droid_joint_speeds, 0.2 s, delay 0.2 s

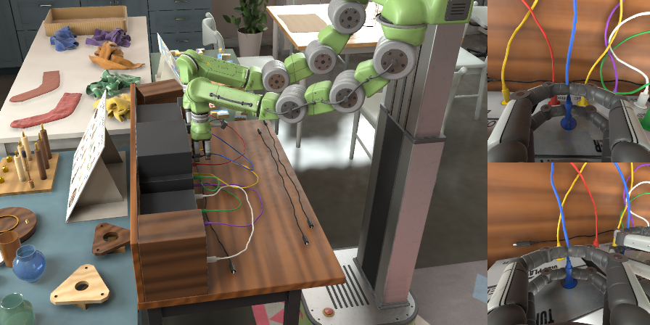R joints 8 26 27 54 145 139 34, 607 -200 111, 0 30 -95, 0 95 30, 0, tips 18 -6 130, 18 6 130, -18 10 129, -18 -10 130. L joints -27 42 14 41 140 119 78, 598 -71 84, 1 0 -100, -1 100 0, 0, tips 19 6 129, 18 -5 129, -18 -10 130, -18 11 130. Torso joints 733. Base. Camera 735 1472 1022, -15 -84 -53, -98 18 1

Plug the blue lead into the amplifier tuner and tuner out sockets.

[0.00, 0.00, 0.00, 0.00, 0.00, 0.00, 0.00, 1.00, 0.000, 0.000, 0.000, 0.000, 0.000, 0.000, 0.000, 0.000, 0.000, 0.000, 0.000, 0.000, 0.02, 0.14, -0.09, -0.11, 0.05, -0.09, 0.03, 1.00, 0.000, 0.000, 0.000, 0.000, 0.000, 0.000, 0.000, 0.000, 0.000, 0.000, 0.000, 0.000, 0.000, 0.000, 0.000, 0.00]
